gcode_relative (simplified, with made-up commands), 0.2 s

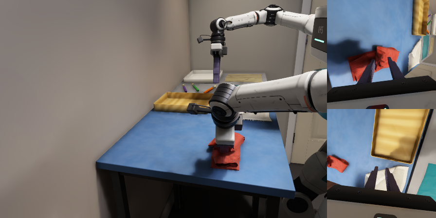R 492 -236 142, 1 26 -97, -2 -97 -26, 26. L 423 189 45, 4 -64 -76, 6 -76 65, 46. Base. Camera 379 882 416, 31 -89 -34, -95 -31 -7

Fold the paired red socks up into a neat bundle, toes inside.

T2 G91 G1 X-0.8 Y2.0 Z4.0
